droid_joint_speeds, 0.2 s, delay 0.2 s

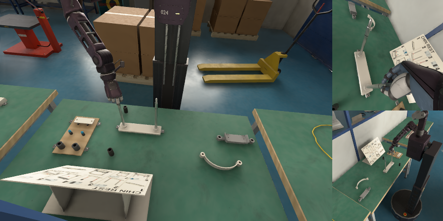R joints 87 48 -132 100 -118 27 -148, 443 -196 234, -20 -16 -97, 75 61 -26, 5, tips 13 30 103, 20 45 104, 3 50 104, -8 34 52, -17 33 47. Torso joints 875. Base. Camera 937 88 741, -68 -6 -73, -15 99 6

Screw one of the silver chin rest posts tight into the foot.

[-0.27, 0.16, 0.41, 0.16, -0.65, 0.46, 1.11, 1.00, -0.005, -0.007, 0.010, -0.001, -0.005, -0.003, -0.002, 0.005, 0.006, 0.000, 0.000, -0.006, -0.001, 0.001, -0.005, 0.000, 0.000, 0.000, 0.00]
